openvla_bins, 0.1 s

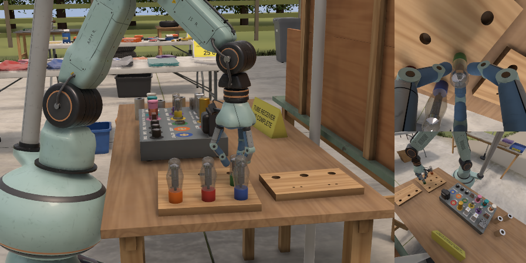R 93 72 1198, 1 96 26, 99 -4 10, 26, tips 0 -22 146, 17 10 146, -18 10 145. Base. Camera 459, -2 -97 -26

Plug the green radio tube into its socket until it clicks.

128 128 128 128 128 129 16 128 127 129 130 129 129 126 129 129 128 128 128
